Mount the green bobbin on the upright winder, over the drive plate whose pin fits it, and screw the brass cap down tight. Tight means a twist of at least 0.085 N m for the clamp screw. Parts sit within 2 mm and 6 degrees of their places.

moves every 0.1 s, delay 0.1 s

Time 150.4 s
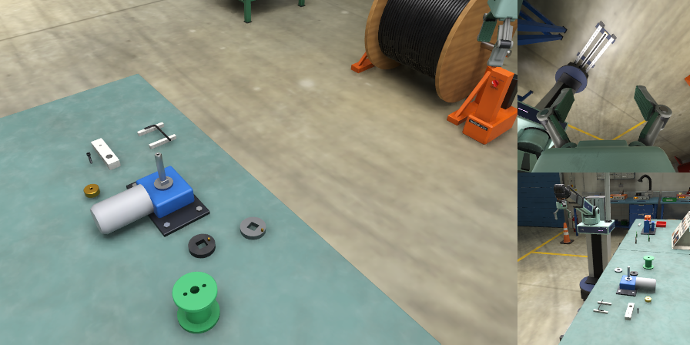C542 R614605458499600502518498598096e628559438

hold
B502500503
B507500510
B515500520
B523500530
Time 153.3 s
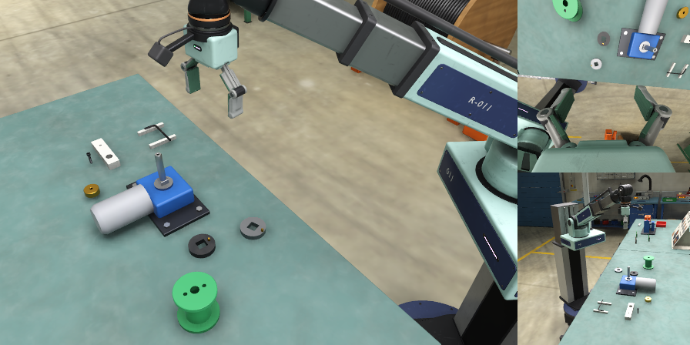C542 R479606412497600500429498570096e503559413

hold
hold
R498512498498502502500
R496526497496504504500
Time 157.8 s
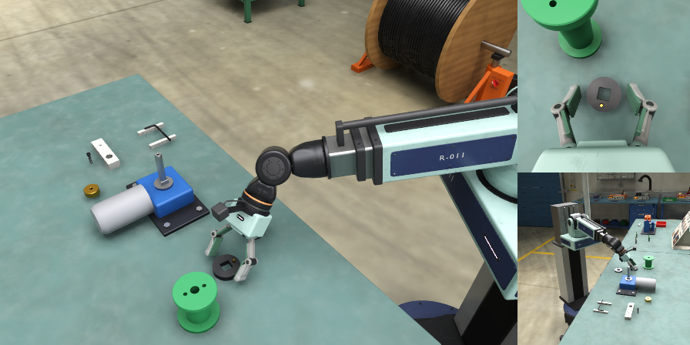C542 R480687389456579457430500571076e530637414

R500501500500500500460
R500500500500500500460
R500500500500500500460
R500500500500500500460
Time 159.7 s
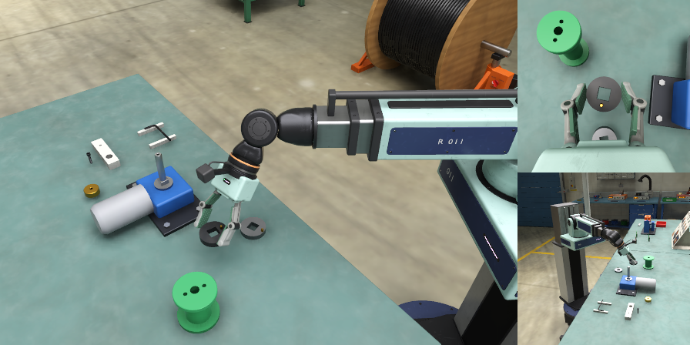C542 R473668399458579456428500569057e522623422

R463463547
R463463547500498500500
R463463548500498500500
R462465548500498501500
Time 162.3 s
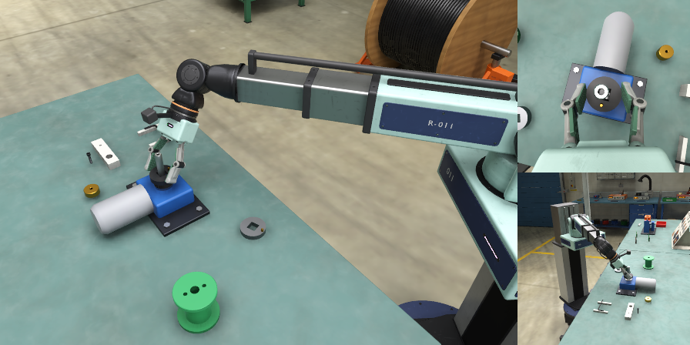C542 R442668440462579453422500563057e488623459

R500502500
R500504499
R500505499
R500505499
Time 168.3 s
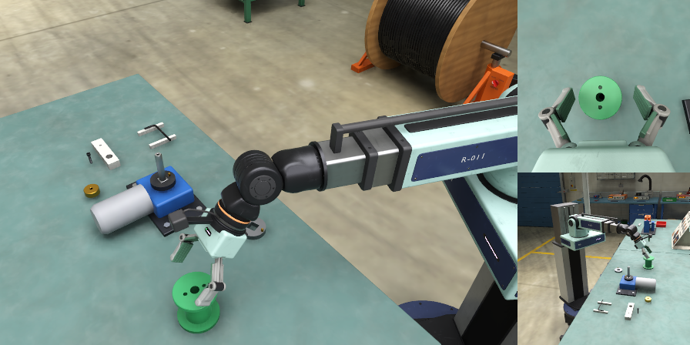C542 R467667364446578468449500586094e521621388

R503519497
R502515499
R501509500
hold
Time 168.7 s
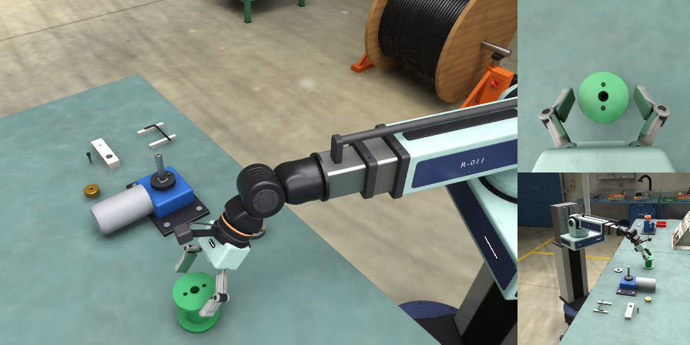C542 R468672363446578468449500586094e522626387

R500502500
hold
R500500500500500500460
R500500500500500500460
R500500500500500500460
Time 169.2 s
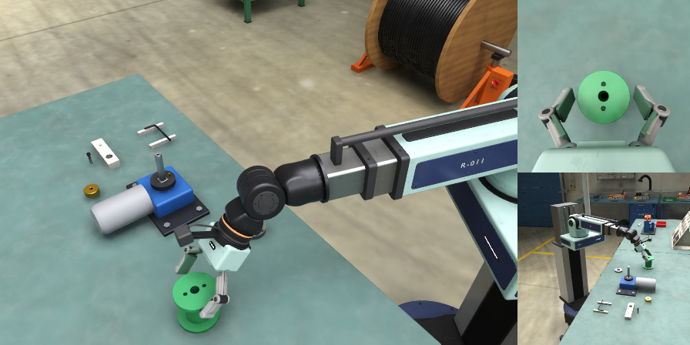C542 R468673363446578468449500586094e522627387

hold
R500500500500500500460
R500501500500500500490
R500501500500500500490
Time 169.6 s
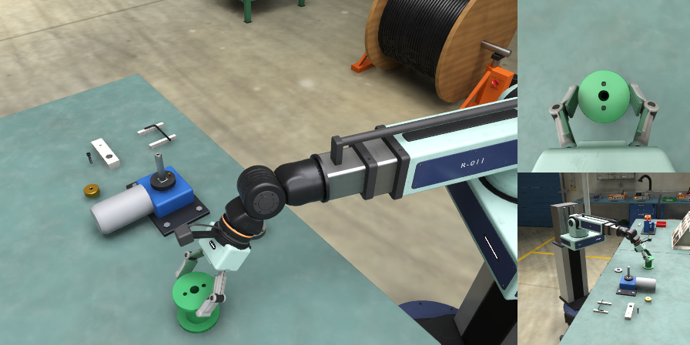C542 R468673363446578468449500586078e523627387

R500501500500500500490
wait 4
R499488503
R496475509500499500500
R491464524500498500500
R485462540500497500500
R481463552500497500500
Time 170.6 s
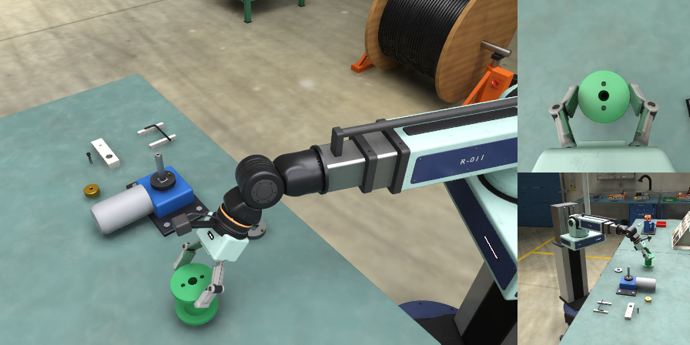C542 R467667365447578468448500586078e522622390

R479465557500497500500
R478465559500497500500
R478466559500497500500
R478466559500497500500
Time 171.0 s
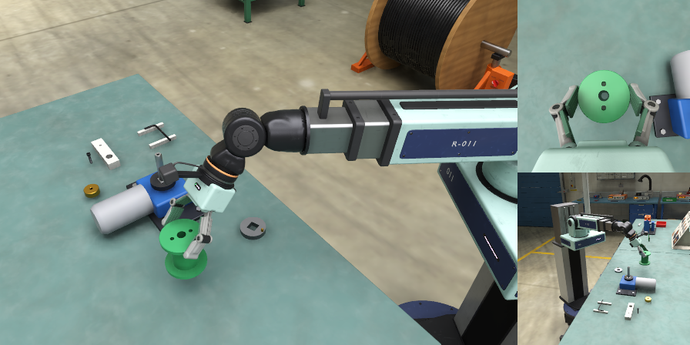C542 R461655383448578466445500584078e515612405

R478466559500497501500
R478467559500496501500
R478467559
R478468560500497500500
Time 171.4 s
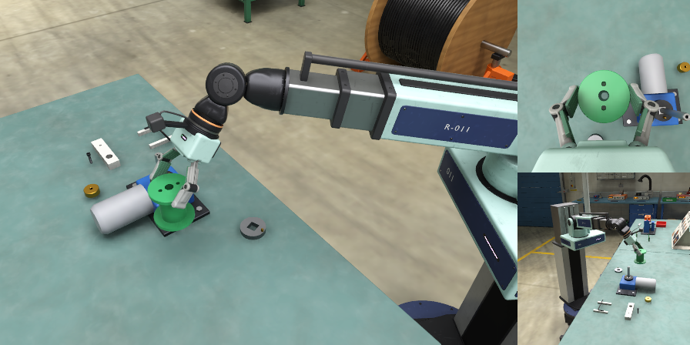C542 R454644403449578463442500581078e508603422

R478471561500497500500
R477480562500496500500
R477490562500496500500
R480500554
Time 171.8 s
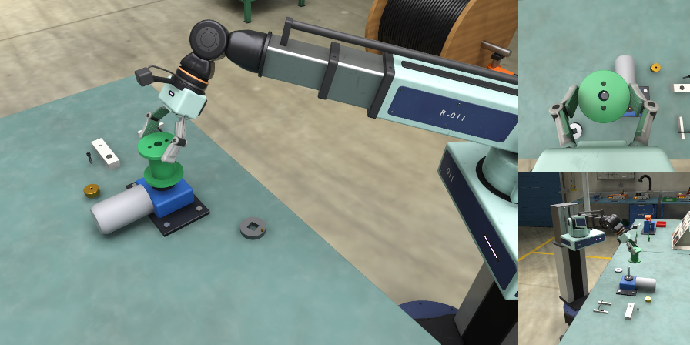C542 R447634423451578461439500579078e500595440

R485506543501498500500
R491506526
hold
R499501504500500500500
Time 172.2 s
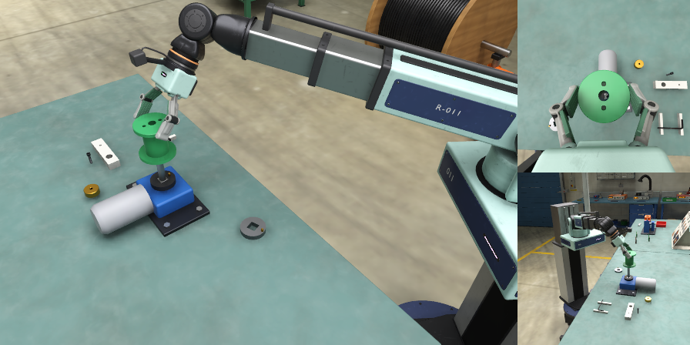C542 R442635438452578460436500577078e493595454

hold
hold
hold
R500501500
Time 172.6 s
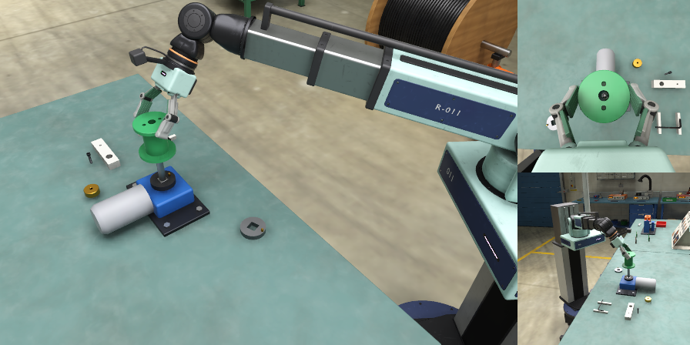C542 R442635439452578460436500577078e493595455

R500502500
R499504500
R499505499
R500505499
R500505500
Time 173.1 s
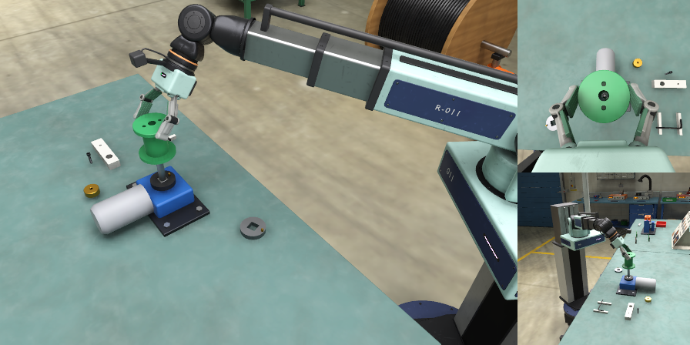C542 R442637439452578460436500577078e493596455

R500504500
R500503500
hold
hold
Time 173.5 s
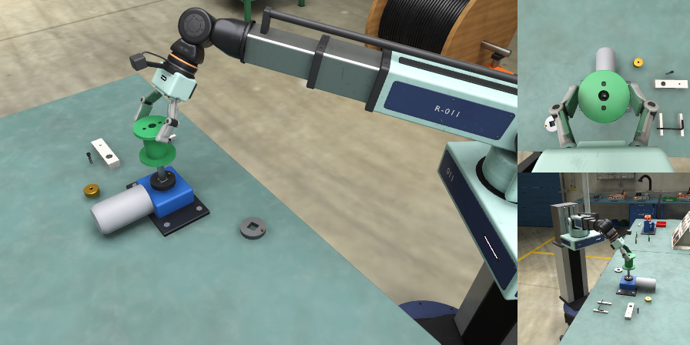C542 R441638439452578460436500577078e493598455

hold
R500509500
R500518500
R500527500
R500531500
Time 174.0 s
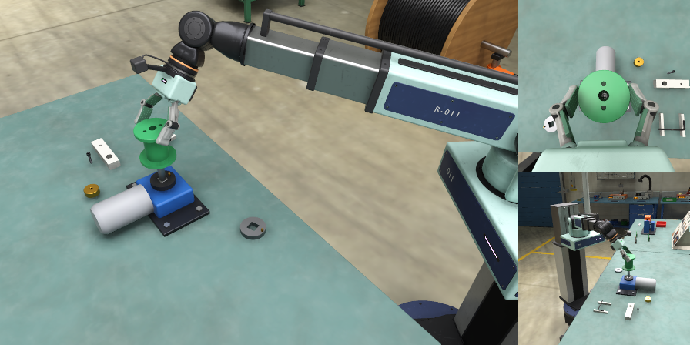C542 R442640439452578460436500577078e493600455

R500530500
R500527500
R500518500
hold
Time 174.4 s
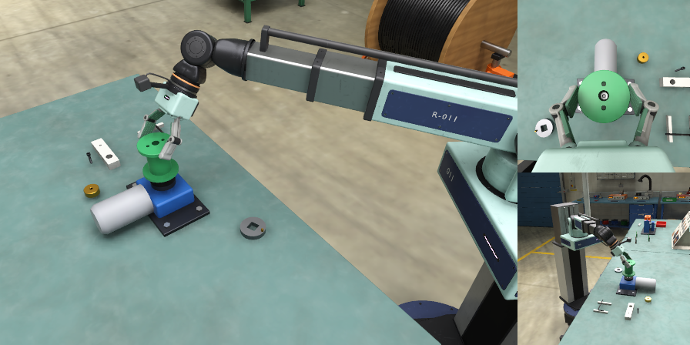C542 R441650439452578460436500577078e493608455

hold
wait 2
R500501500
R500502500
R500504500
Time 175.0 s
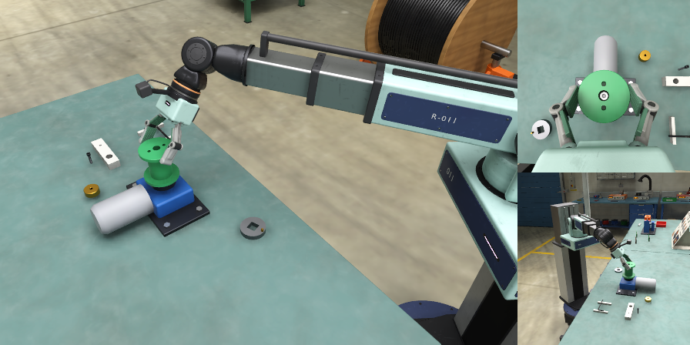C542 R442653439452578460436500577078e493610455

R500505500
R500505500
R500505500
R500504500
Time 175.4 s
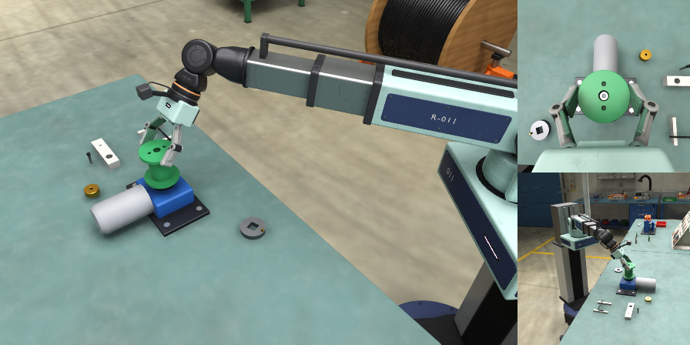C542 R442654439452578460436500577078e493611455

hold
hold
hold
R500501500500500500516
hold
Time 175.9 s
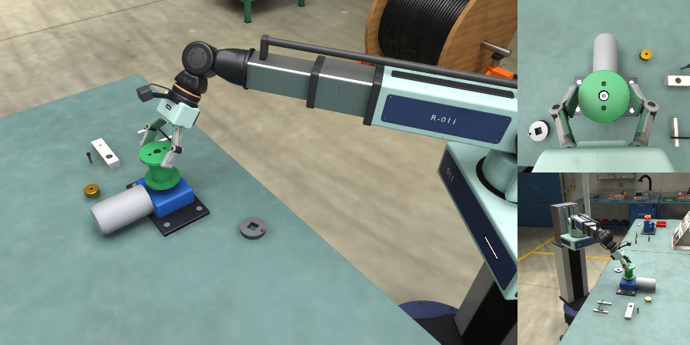C542 R442655439452578460436500577078e493612455

hold
hold
hold
hold
R500492500
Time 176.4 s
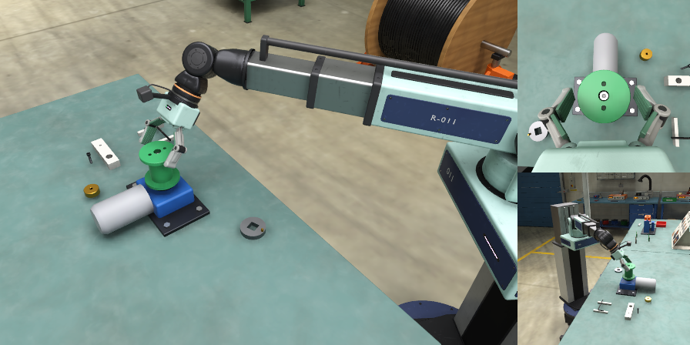C542 R442655439452578460436500577094e493612455

R499478500500501500500
R489467502500502501491
R472465504499504501500
R455478506499505501481
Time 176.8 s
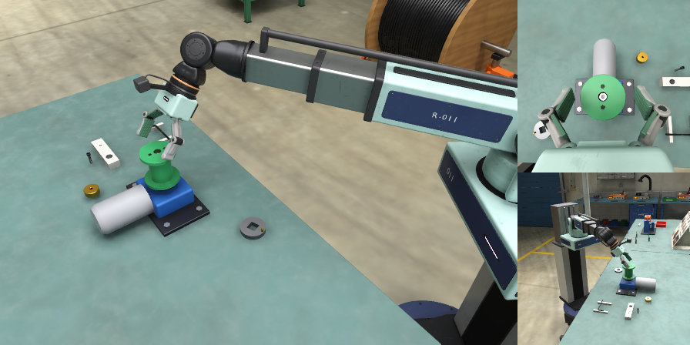C542 R440648439451578461437500578094e493608455

R442500507499505501500
R437519508499505501482
R435530509499504502500
R437536509499504502491
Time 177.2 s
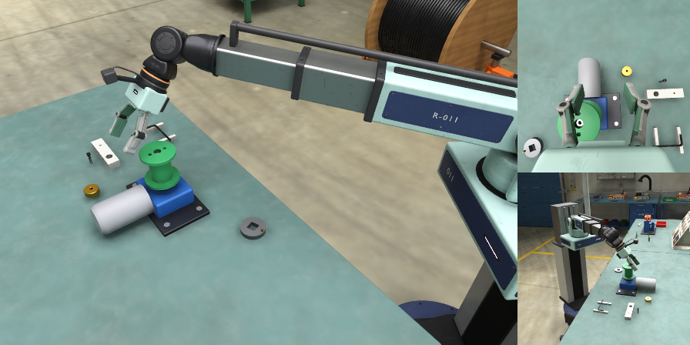C542 R422648442448577463442500581065e478605456

R440541508499504502500
R448548507499505501496
R458556506499505501500
R471557504500504501500
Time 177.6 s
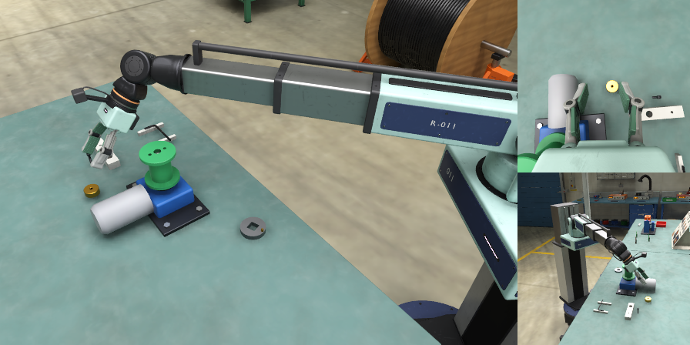C542 R403662445445576464446500584053e460617459

R483551502500503501500
R492536501500502501500
R498520501
hold
